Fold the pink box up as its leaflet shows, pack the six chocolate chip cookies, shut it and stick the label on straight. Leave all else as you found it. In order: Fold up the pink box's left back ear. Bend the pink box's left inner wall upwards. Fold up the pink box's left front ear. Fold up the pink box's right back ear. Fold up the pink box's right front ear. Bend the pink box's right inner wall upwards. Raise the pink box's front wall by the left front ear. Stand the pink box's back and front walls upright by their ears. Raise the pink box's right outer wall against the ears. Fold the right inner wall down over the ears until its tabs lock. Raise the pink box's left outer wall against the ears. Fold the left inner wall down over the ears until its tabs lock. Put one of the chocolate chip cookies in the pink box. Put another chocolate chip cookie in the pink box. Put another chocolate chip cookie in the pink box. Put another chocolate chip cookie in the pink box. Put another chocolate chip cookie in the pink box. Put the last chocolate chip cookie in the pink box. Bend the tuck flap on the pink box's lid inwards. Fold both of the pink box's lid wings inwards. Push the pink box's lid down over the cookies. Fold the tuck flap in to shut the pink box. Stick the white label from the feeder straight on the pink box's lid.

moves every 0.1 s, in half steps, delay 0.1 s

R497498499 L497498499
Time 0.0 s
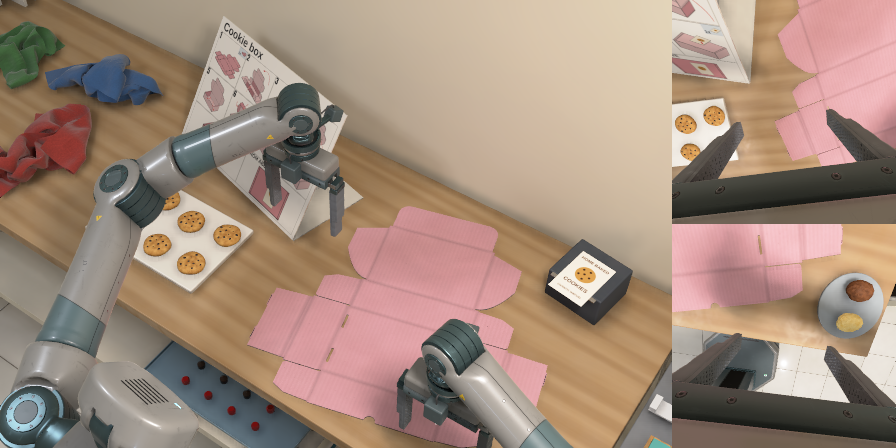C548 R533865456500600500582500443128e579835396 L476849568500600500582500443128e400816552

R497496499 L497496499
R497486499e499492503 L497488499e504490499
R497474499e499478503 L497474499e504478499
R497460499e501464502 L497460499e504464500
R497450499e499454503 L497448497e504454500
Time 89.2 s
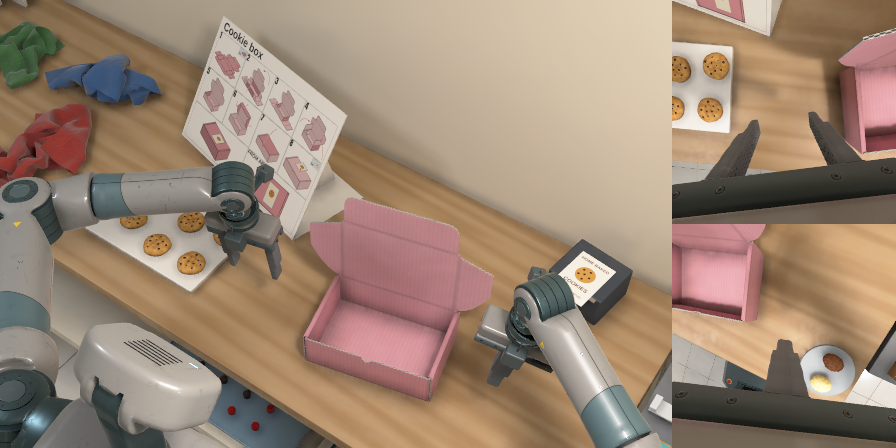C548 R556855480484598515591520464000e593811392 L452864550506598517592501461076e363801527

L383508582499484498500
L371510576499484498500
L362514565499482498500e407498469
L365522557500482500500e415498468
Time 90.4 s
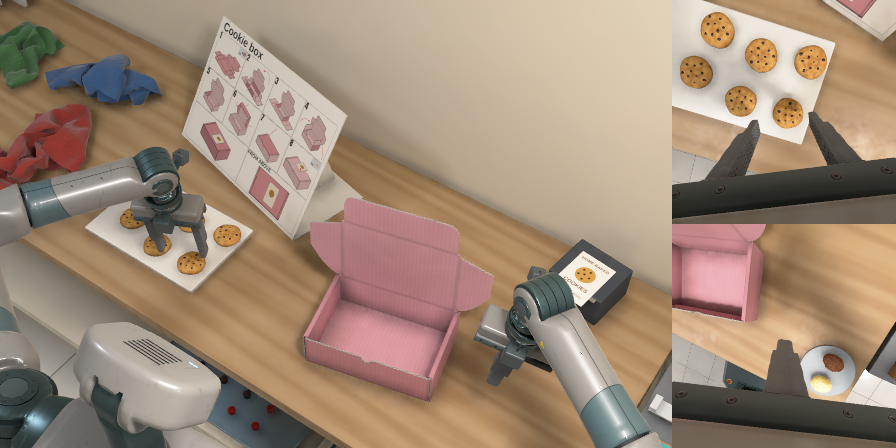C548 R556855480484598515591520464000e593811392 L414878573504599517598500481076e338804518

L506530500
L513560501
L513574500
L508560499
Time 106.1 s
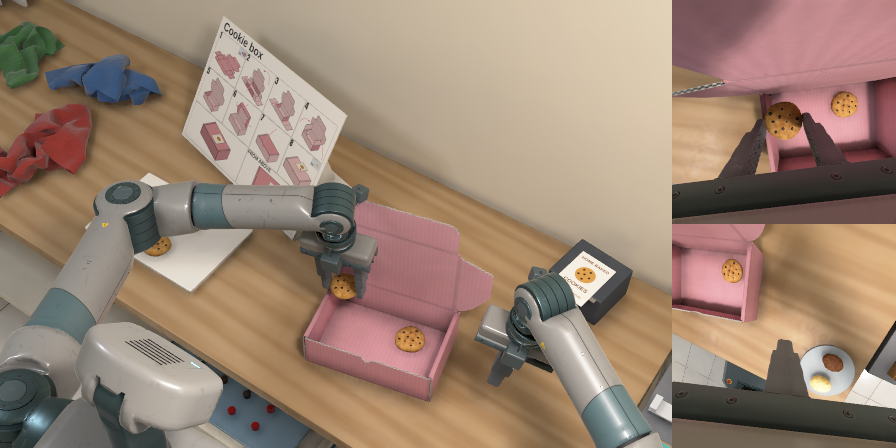C548 R556855480484598515591520464000e593811392 L500868536506599516593501462057e413803525

hold
hold
hold
hold
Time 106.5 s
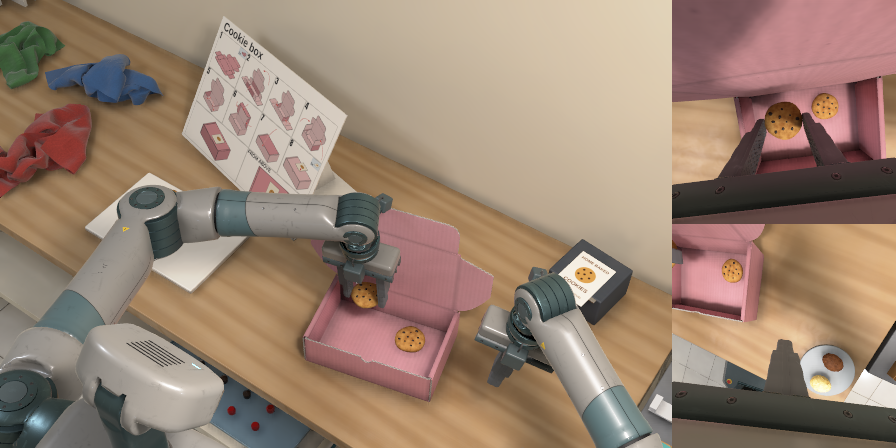C548 R556855480485598515591520464000e593811392 L504868535506598516592500462057e414804525

hold
L498538501
L498578501
L496610500
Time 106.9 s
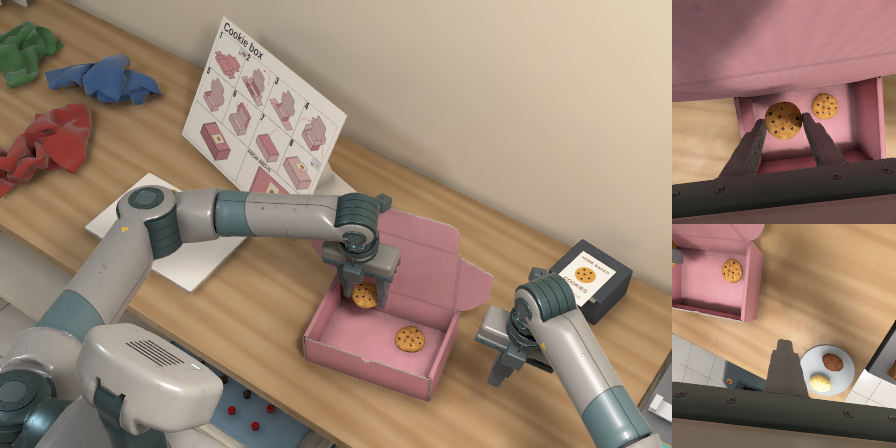C548 R556855480484598515591520464000e593811392 L504871535506598516592500462057e414807524

L497608499
L497588499e506544487
L497562499
L497534499
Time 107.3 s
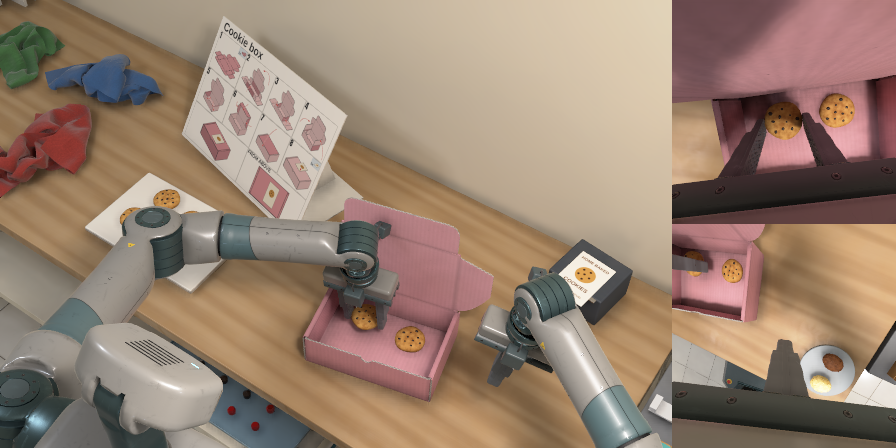C548 R556855480484598515591520464000e593811392 L504889535506599516592500462057e415816522

L497516497499500498513
hold
L497500499
hold
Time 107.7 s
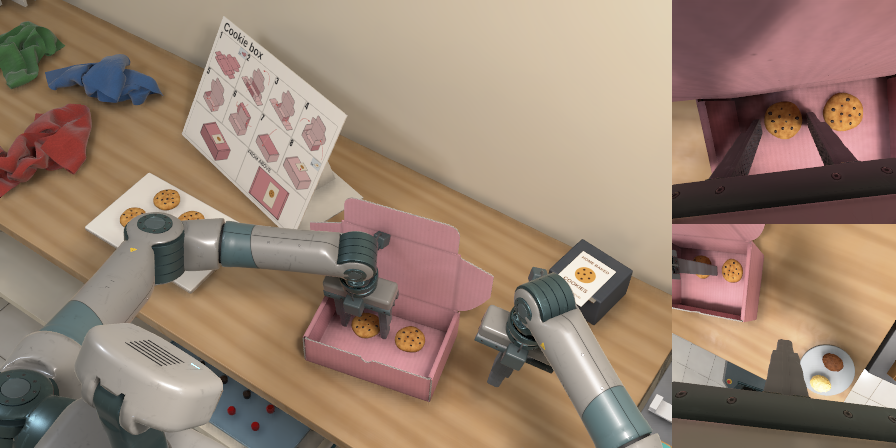C548 R556855480484598515591520464000e593811392 L504893535507599516592500462070e414817522

hold
hold
L497456499
L496414500
L487372505
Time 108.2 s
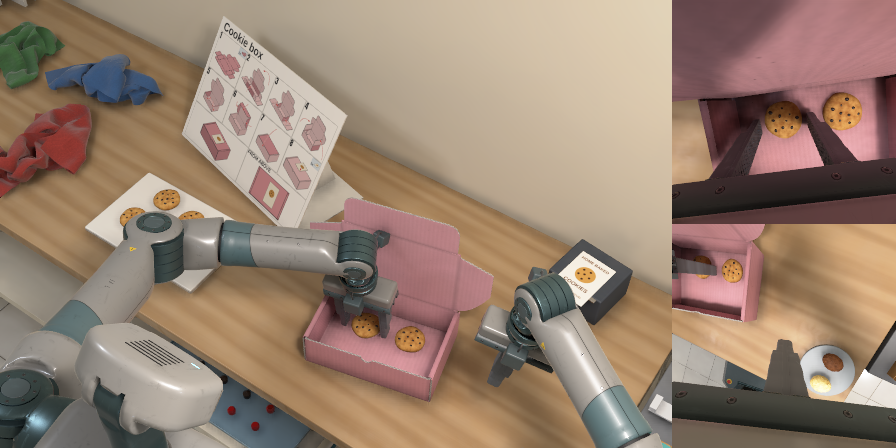C548 R556855480484598515591520464000e593811392 L504890535507599516592500462070e414817522

L466364511
L424388520e438438528
L384424526e395456529
L351462536501498502500e362476524
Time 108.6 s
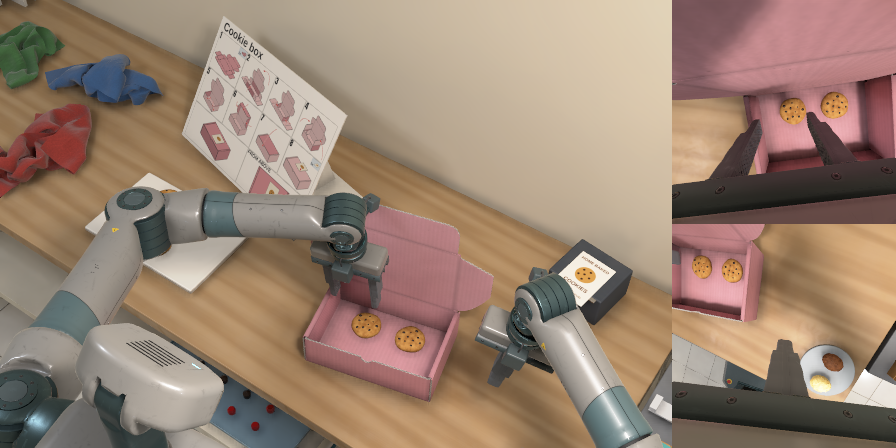C548 R556855480484598515591520464000e593811392 L497868537507598516592500462070e409806526

L337484544500496500500e352492515
L334496554498492501500e350496505
L338500565498490501503
L352498583499488503500
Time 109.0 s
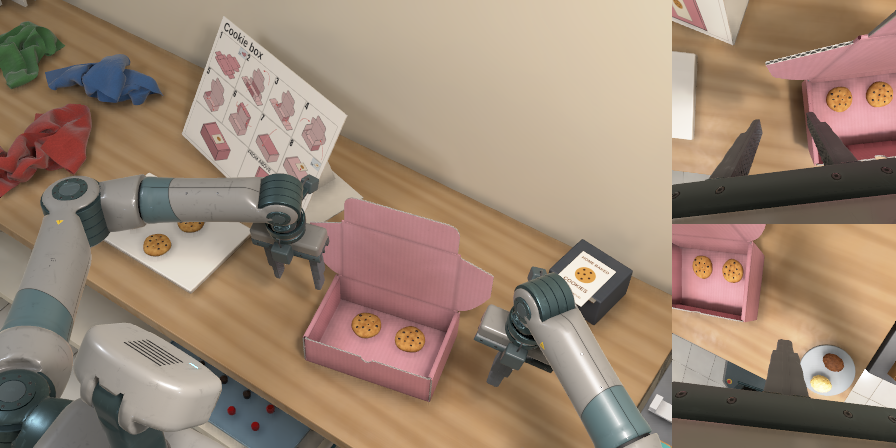C548 R556855480484598515591520464000e593811392 L466865546507598516594499465073e377802529

L365498602501488502500
L383500621501488502500
L392502632500488500500e445488491
L394504634500488500500
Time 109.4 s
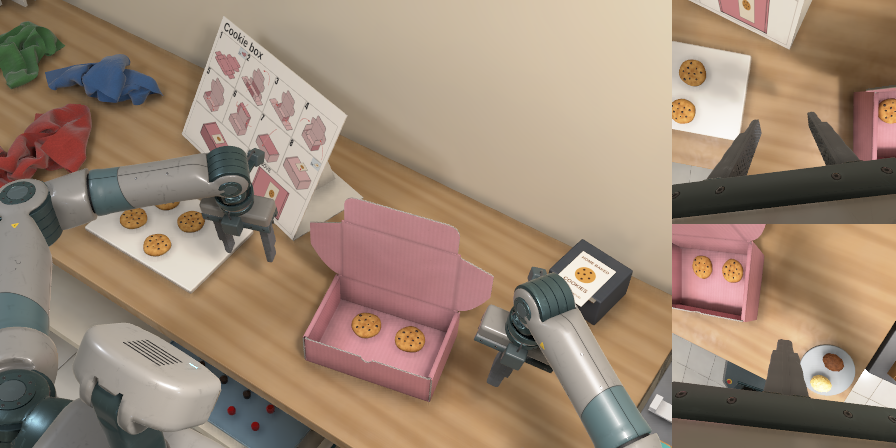C548 R556855480484598515591520464000e593811392 L445866566505598516596500472073e361801527

L389504631500488500500
L382508623503488501500
L379518616503488501503
L397548601503488501500
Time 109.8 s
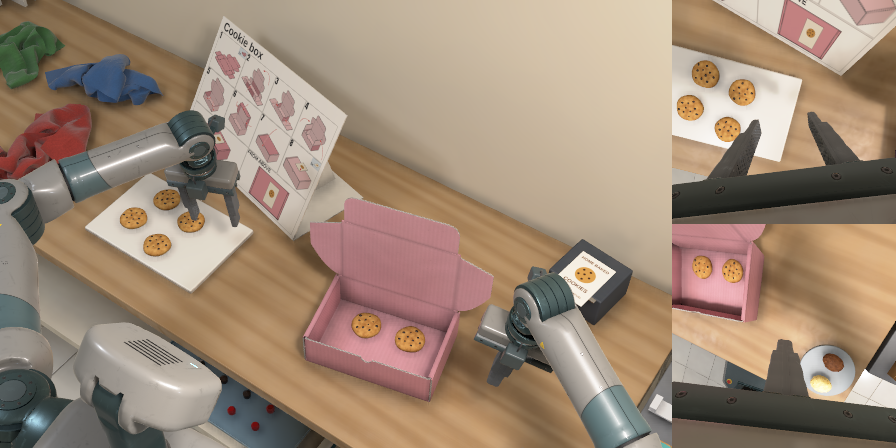C548 R556855480485598515591520464000e593811392 L425867588504599516598500479076e354800525

L418574582503488501500
L453568552e518524502
L479536523503496501500
L498508505
